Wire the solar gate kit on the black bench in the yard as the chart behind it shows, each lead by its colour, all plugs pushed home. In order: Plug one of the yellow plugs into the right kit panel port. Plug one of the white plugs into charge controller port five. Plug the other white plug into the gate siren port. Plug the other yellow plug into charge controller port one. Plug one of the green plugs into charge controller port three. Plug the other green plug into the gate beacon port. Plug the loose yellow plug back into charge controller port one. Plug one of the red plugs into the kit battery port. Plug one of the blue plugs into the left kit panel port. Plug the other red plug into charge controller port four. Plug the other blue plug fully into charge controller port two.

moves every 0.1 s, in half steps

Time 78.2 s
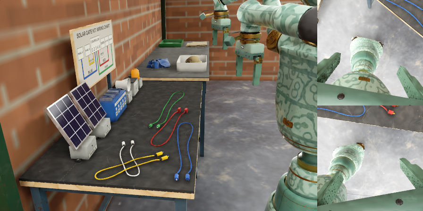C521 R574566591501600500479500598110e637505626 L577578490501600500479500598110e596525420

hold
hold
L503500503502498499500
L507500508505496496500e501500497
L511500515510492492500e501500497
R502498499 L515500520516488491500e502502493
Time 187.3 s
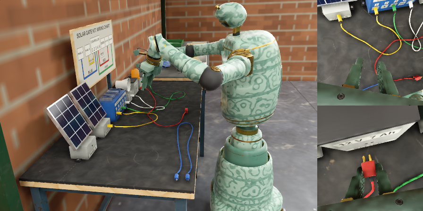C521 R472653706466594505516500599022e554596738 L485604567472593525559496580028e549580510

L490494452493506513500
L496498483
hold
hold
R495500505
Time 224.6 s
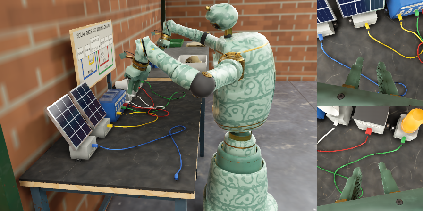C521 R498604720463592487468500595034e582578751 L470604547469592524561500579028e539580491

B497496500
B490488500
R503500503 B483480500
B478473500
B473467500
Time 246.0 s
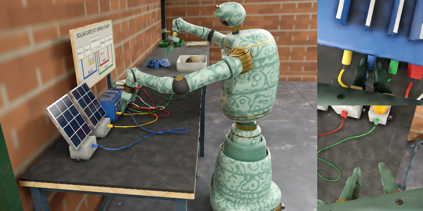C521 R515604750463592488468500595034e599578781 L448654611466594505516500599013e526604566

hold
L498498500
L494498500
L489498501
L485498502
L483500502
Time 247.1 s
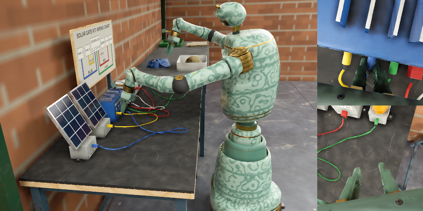C521 R515604750463592488468500595034e599578781 L448654611468594505516500599013e525603568

L502500499
L502500500
hold
hold
L502500500500500500515
hold
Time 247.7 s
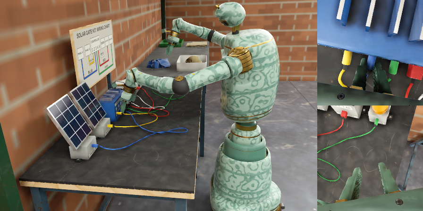C521 R515604750463592488468500595034e599578781 L448654611466594505516500599014e525604566

hold
hold
hold
hold
L503462497
L507428487
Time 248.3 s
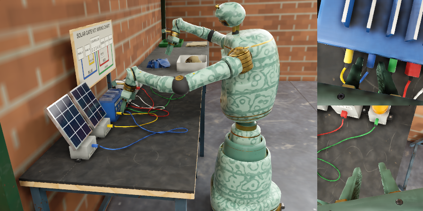C521 R515604750463592488468500595034e599578781 L448649610466594505516500599028e525603566

L524414461501498502500
L541422430e524464415
L552430410500496502500
L557436405
L560440404500498500500
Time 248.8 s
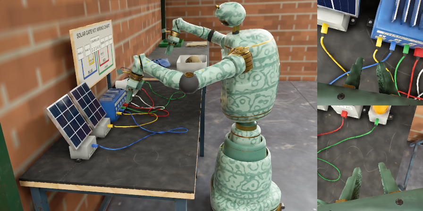C521 R515604750463592487468500595034e599578781 L460631591464593505514500599028e532595545

L558440401502498500500
L558440401502496500500
L558442403500496500500
L560442402500496500500
L557442405500496502500
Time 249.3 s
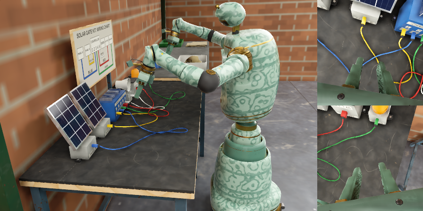C521 R515604750463592487468500595034e599578781 L475615566462592504511500599028e550587525

L551448414
L543458430500498500500
L527474457
hold
hold
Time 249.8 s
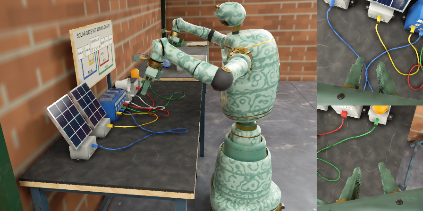C521 R515604750463592488468500595034e599578781 L482608554461592504509500600028e561583517

hold
hold
hold
hold
hold
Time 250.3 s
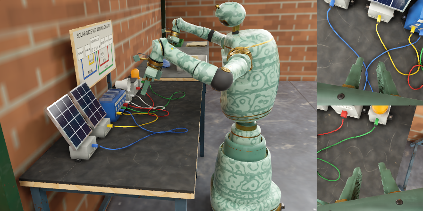C521 R515604750463592488468500595034e599578781 L482608554461592504509500600028e561583517

hold
hold
hold
hold
hold
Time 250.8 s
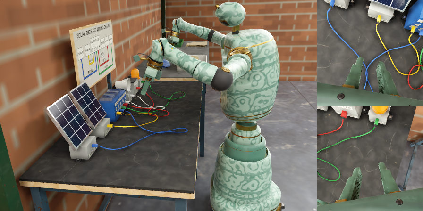C521 R515604750463592488468500595034e599578781 L482608554461592504509500600028e561583517

done
